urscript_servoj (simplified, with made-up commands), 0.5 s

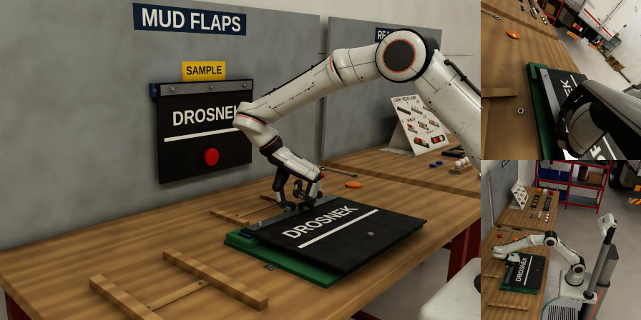R joints -6 40 79 -58 110 110, 620 -43 41, 2 0 -100, -69 -72 -1, 0, tips 22 52 155, 26 80 156, 9 63 90, -14 61 80, -31 59 73. Torso joints 508. Base. Camera -71 893 460, 68 -70 -23, -71 -70 1
servoj([-0.1070, 0.6908, 1.3773, -1.0203, 1.9221, 1.9267])
rq_move(255)
set_thumb([0.022, 0.052, 0.155])
set_index([0.026, 0.080, 0.156])
set_middle([0.009, 0.063, 0.090])
set_ring([-0.014, 0.061, 0.080])
set_little([-0.031, 0.059, 0.073])
set_torso([0.508])
set_base([0.000, 0.000, 0.0000])

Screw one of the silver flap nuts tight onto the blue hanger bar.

servoj([-0.0831, 0.7426, 1.2948, -1.0041, 2.0361, 1.9780])
set_thumb([0.032, 0.083, 0.134])
set_index([0.032, 0.055, 0.139])
set_middle([0.009, 0.064, 0.089])
set_little([-0.031, 0.059, 0.072])
set_base([0.000, 0.000, 0.0001])
